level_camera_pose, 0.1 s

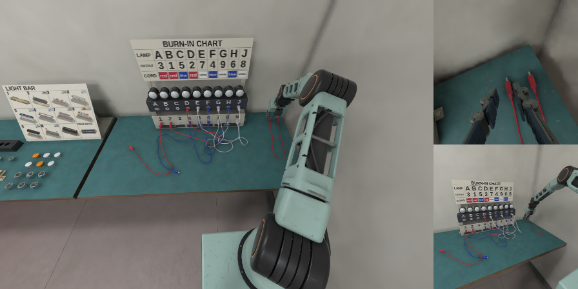R 335 654 780, 6 87 48, 99 0 -12, 30. Camera 708, 0 77 64, 100 0 0
R584663445506587548599500488030

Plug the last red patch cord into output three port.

R584665446
